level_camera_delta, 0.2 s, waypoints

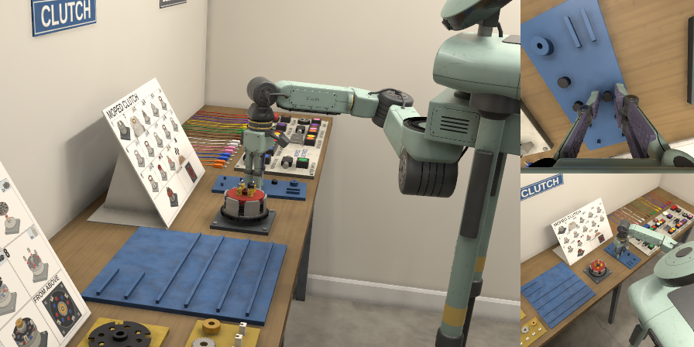R 25 576 1624, 0 100 0, -44 0 -90, 24. Base. Camera 1426, 2 32 95, 100 -6 0

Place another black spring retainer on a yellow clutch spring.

R500500500500500500489 B500500500
